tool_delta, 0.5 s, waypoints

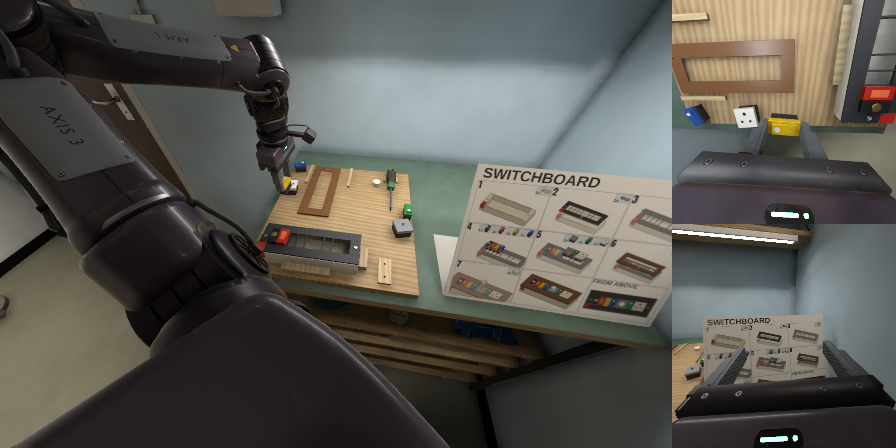R 442 220 79, 36 7 93, 93 -11 -35, 110. L -144 372 508, -1 100 8, -27 8 -96, 43. Base. Head 50 47. Camera 1366, 0 73 68, 100 0 0

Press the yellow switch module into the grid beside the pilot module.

R500500499500500500500 L557608480502499500491 B500500500
